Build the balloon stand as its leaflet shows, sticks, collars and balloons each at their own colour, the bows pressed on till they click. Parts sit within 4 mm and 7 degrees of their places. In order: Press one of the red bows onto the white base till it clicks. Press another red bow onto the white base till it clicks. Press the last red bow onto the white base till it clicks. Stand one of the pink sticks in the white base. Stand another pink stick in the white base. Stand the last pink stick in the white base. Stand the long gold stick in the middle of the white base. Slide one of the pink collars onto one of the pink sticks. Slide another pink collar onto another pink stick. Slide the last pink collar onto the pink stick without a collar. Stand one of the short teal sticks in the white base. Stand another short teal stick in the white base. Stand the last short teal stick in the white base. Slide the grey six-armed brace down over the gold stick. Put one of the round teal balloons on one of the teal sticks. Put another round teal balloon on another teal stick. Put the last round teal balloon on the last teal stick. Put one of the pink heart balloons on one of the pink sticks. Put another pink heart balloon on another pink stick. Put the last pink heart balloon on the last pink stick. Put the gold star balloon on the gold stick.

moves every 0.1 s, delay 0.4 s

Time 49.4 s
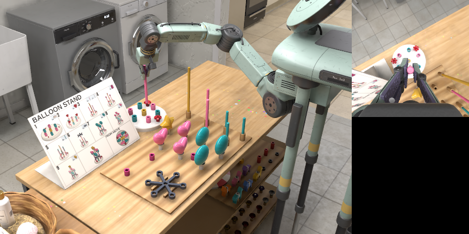C533 R458704658486591538593499537011e549669661

R494517503
R498509500
hold
R500500500
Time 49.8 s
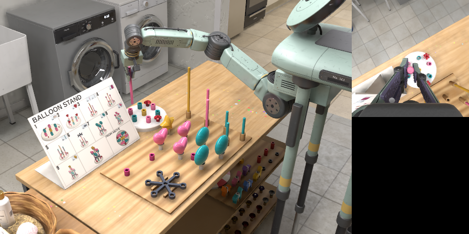C533 R445711663485591539593500537011e540674657

hold
R499502500
R499505500
R499508500
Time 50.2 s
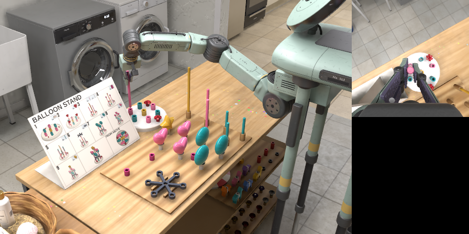C533 R444714663484591539593500537011e540676657

R500511500
R500513500
R500515500
R500515500e501504503
R500513500e502501502
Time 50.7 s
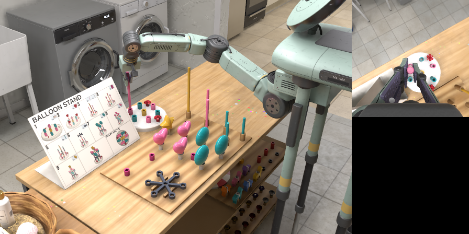C533 R443717663484591539593500537011e540677658

R500508500e502502502
R500504500
hold
R500501500
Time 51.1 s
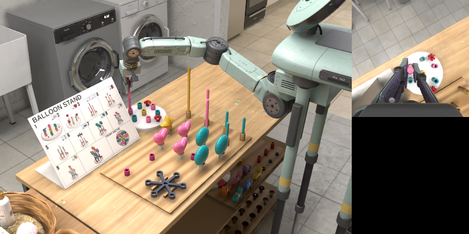C533 R443723663484591539593500537011e540679659

hold
R500501500500500500517
hold
hold
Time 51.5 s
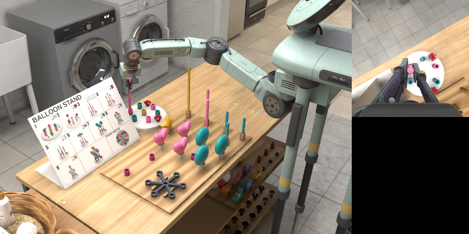C533 R443724663484591539593500537011e541679660

hold
hold
hold
R500494500
R500484500
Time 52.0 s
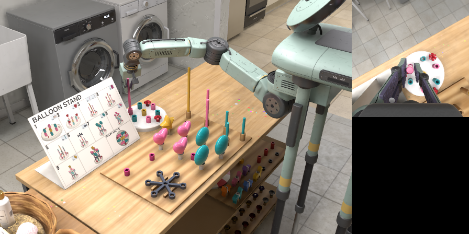C533 R443724663484591539593500537027e541680660

R500471500
R500461500
R509457498e505478493
R524457495499500499500e517475502
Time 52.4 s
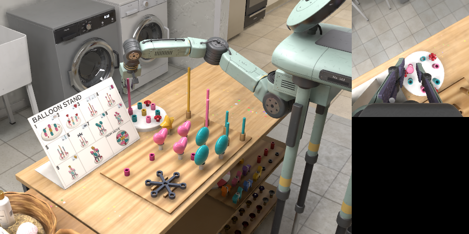C533 R443723663484591539593500537028e540679659

R541466492497500498500e530477514
R554478489493500497500
R561491488491500496500
R564497488490500496500e546497529
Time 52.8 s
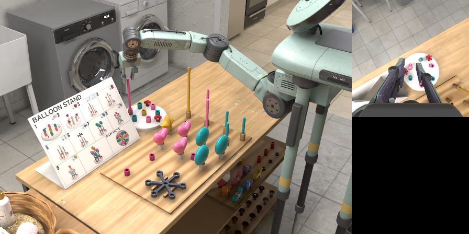C533 R446707663484591539593500537028e543671657

R563500487490501496500e546499525
R563501486490501495500e545503523
R564502487490500495500e544506521
R564502487489500495500e544508519
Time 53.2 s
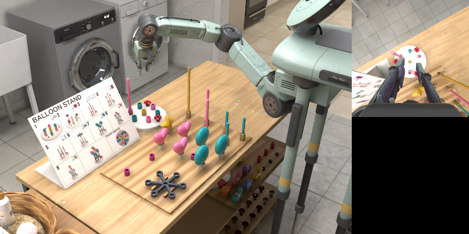C533 R468699658487594531593501538028e561666669

R564503487489501494500e544511517
R564503487489501494500e544512514
R560506488490500495500
R554509489492500496500e545507506
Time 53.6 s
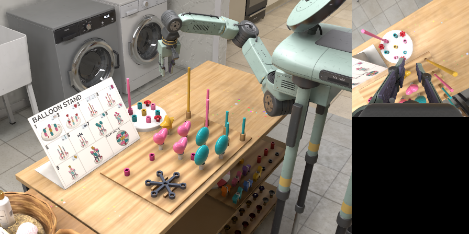C533 R494699653491598518593501538028e580668678

R546514490494500496500e545500501
R536518492496501497500e536503500
R523520495e523510503
R513521497498500499500
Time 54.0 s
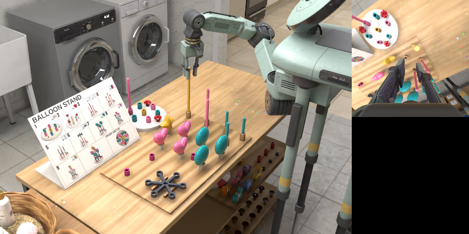C533 R519701648497600505593501538028e599672682

R506516498
R502508499
hold
hold
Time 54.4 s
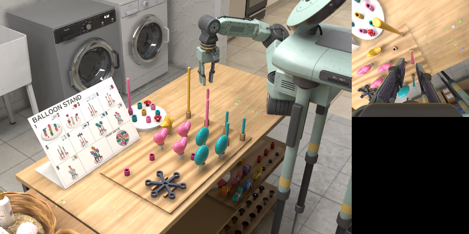C533 R532708645499600501593500537028e610675683

R500515500
R499530501
R499534501
R500529500
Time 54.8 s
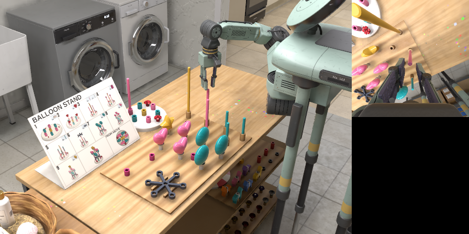C533 R533711645500600500593500537028e610676684

R501521499
R500515500
R500508500
R500503500
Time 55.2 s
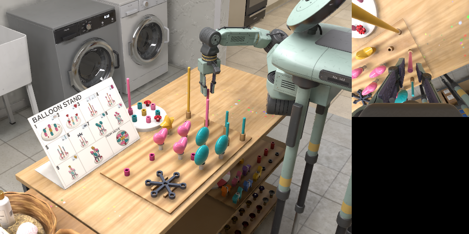C533 R533722645500600500593500537028e611683686

hold
hold
R500500500500500500472
hold
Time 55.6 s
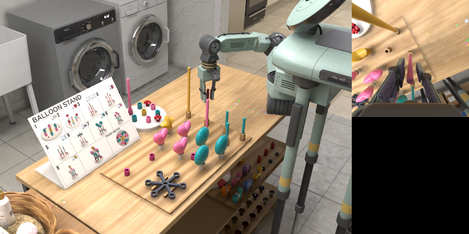C533 R533728645500600500593500537028e611685686

hold
hold
hold
hold
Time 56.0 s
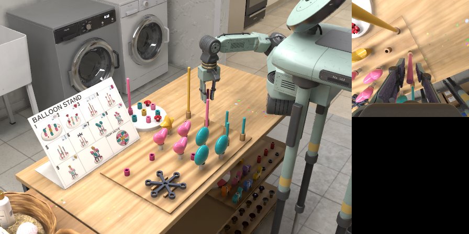C533 R533728645500600500593500537021e611685686

hold
hold
hold
hold
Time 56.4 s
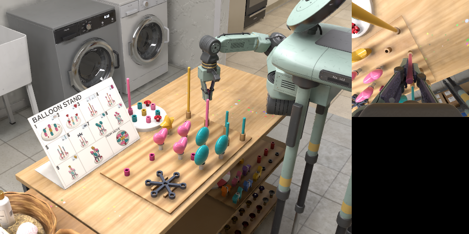C533 R533728645500600500593500537009e611685686

R500493500e500493498
R500482500e499487496
R498469500
R495458500
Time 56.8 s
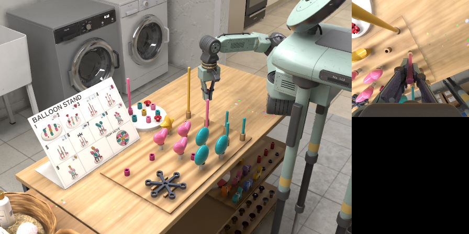C533 R533728645500600500593500537009e611685686

R481457500
R461464499
R443476500
R434487501e441484489
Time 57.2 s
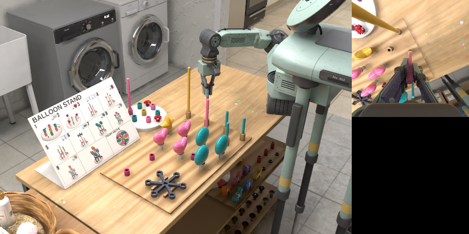C533 R532716645500600500593500537009e610679684

R433495507e445490487
R434497516e448496487
R439498528e454502488
R445499539e460504488
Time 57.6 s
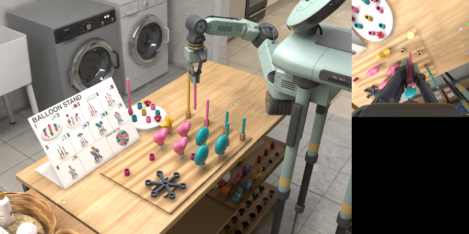C533 R512705645501600499593499537009e590670681

R453501545e466506488
R460504546e470507489
R468510541e475508491
R475518533
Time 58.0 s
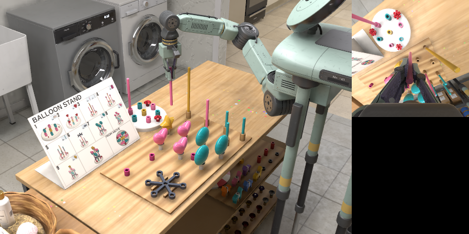C533 R487703655501600499593499537009e570670675

R483523523
R490524513
R496518506
R499509502
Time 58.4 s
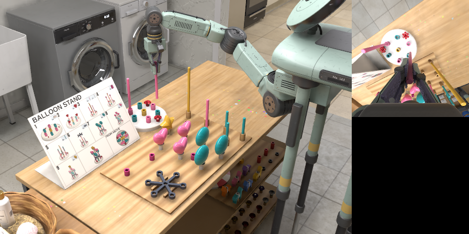C533 R473707671501600499593500537009e558674671

hold
hold
R499504501
R499508501
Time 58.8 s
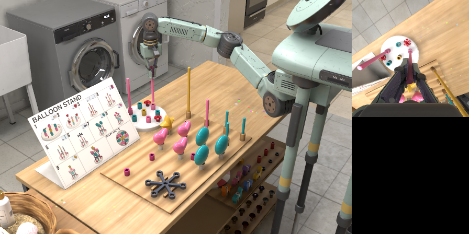C533 R470714675500600500593500537009e557678672

R499511500
R500512500
R500514500
R500515500e502504503
R500515500
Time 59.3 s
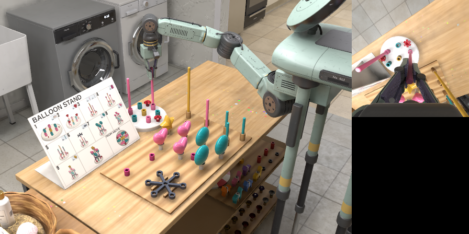C533 R470716675500600500593500537009e557679672

R500511500
R500506500
hold
hold
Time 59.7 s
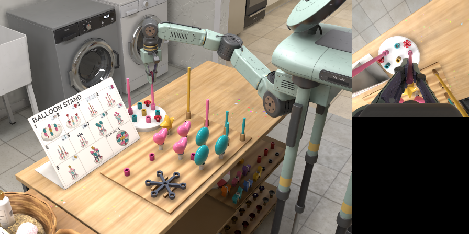C533 R470722675500600500593500537009e558681674

R500501500500500500519
hold
hold
hold
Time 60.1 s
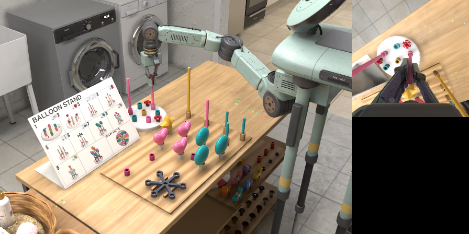C533 R470724675500600500593500537009e558682674

hold
hold
R500494500
R500483500
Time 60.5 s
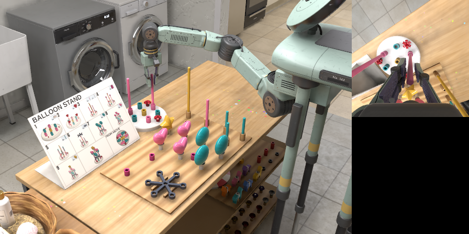C533 R470724675500600500593500537028e558682674

R500470500
R500461500
R507456493e501477491
R521457482e515475498
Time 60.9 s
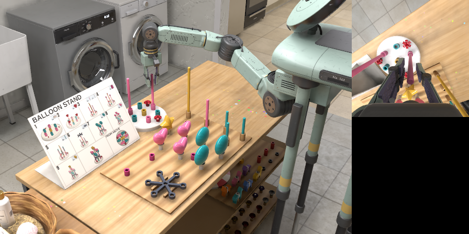C533 R470722675500600500593500537028e558681674

R535467471e530479507
R544480463e538486512
R548492459e541490513
R550498458e540494512
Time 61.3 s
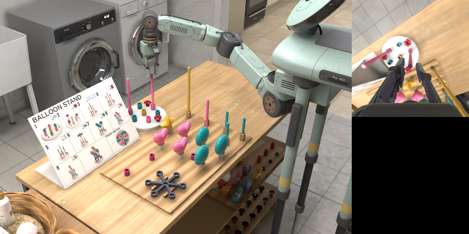C533 R472706673500600500593500537028e559672671

R551500457e538496510
R551502456e535497508
R550503457e532497506
R551503457e530496504
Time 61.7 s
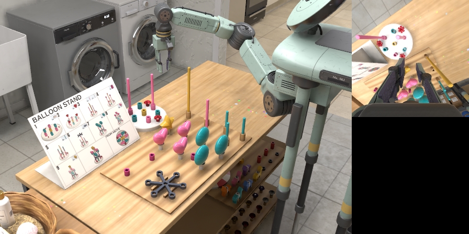C533 R489699658499600501593500537028e575667676

R547505460e526497502
R543509463e523499502
R537514469e518502502
R529518476
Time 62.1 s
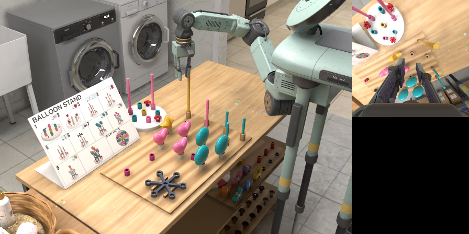C533 R510699640499600501593501537028e589665678

R519521483
R511521490
R505517495
hold
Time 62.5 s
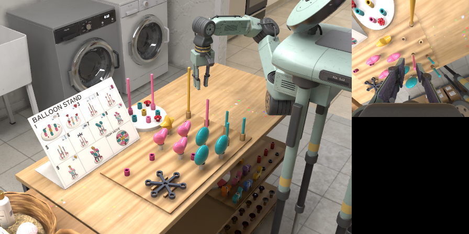C533 R527704626499600501593500537028e598665679

hold
hold
R500515500
R499530500
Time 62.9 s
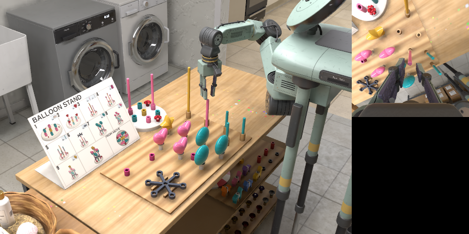C533 R531711622500600500593500537028e598668680

R499534500
R500529500499500500500
R500521500
R500515500
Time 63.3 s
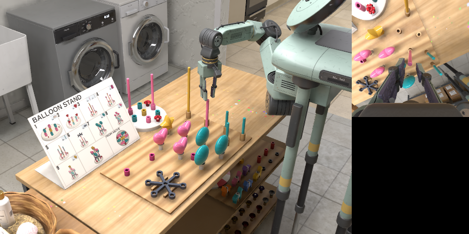C533 R531715622500600500593500537028e598670681

R500508500e501499500
Re501497499
hold
hold
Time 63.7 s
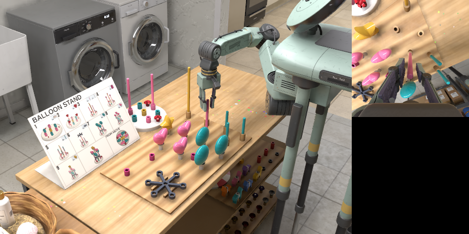C533 R531726622500600499593500537028e598675683

R500500500500500500472
hold
hold
hold
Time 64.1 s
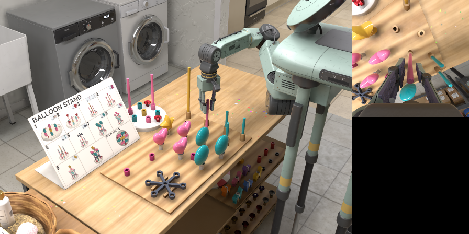C533 R531727622500600499593500537028e598674683

hold
hold
hold
hold
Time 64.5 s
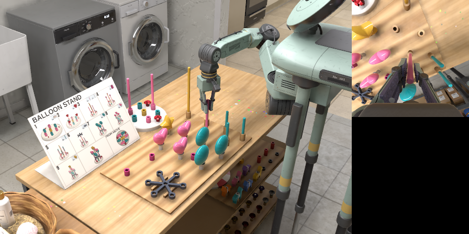C533 R531727622500600499593500537010e598674683

R500498500
R500489500
R500477500
R497466501
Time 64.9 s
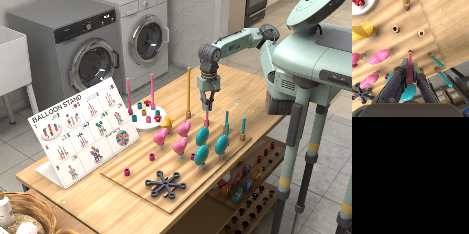C533 R531727622500600499593500537009e598674683

R492461503
R476463509
R459468515
R447480519e465489490
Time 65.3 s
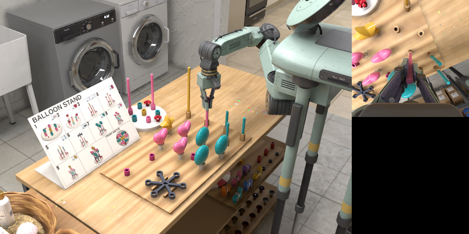C533 R531721622500600499593500537009e598671682

R441488521e462493489
R440494523e460497489
R440497523e459501489
R438499523e457504487
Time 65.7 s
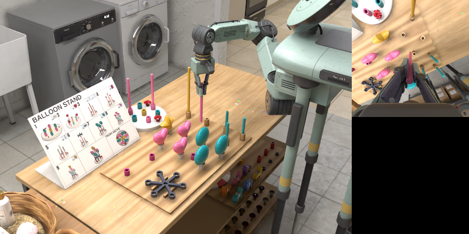C533 R519707627501600499593500537009e588666678

R439501522e457505484
R445505521
R451509519502500502500
R460515515
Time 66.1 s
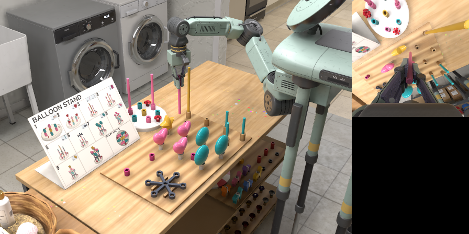C533 R495704636501600499593499537009e570666673

R469519512
R480521508
R490520504e495507500
R496513501
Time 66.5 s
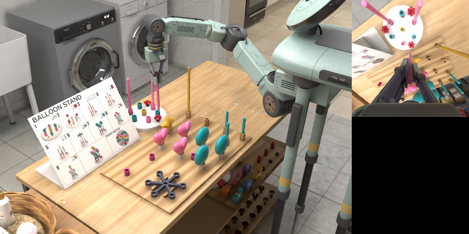C533 R473706644501600499593500537009e555670667

hold
hold
hold
R500504500
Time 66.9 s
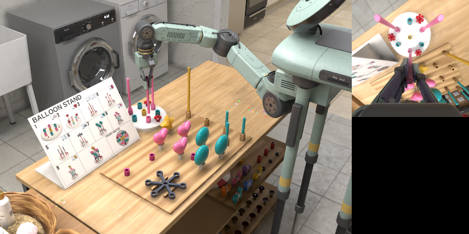C533 R466714646500600500593500537009e552673666

R500507500
R500510500
R500511500
R500514500
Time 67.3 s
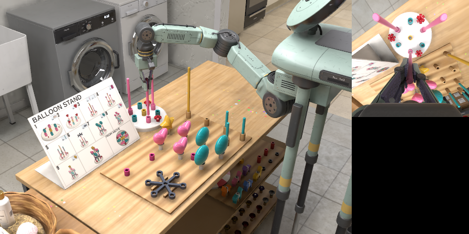C533 R466714646500600500593500537009e552673666

R500516500
R500514500
R500511500
R500506500
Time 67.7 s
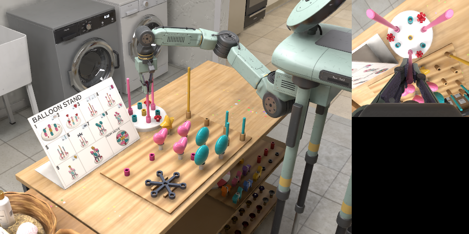C533 R466719646500600500593500537009e552676668

hold
hold
R500501500499500500519
hold
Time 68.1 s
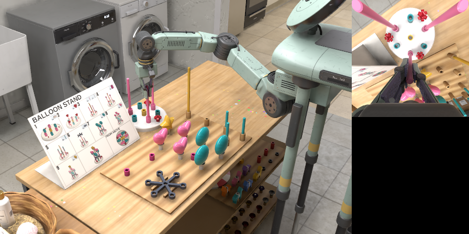C533 R466724646500600500593500537009e552678669

hold
hold
hold
hold
R500494500
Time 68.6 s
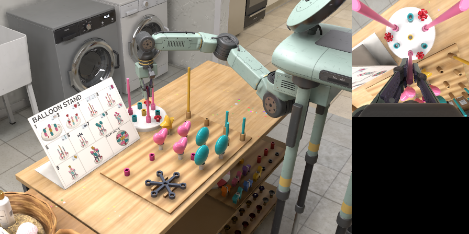C533 R466724646500600499593501537018e552679669

R500483500e500488495
R500471500
R500461500
R506455502
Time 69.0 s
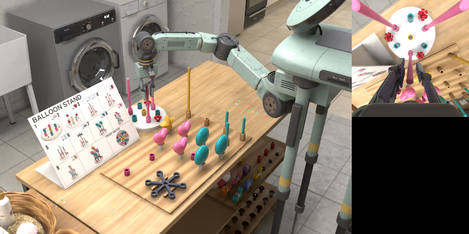C533 R466724646500600499593501537028e552678669

R518451505e513476496
R533454511
R546460515
R553469517
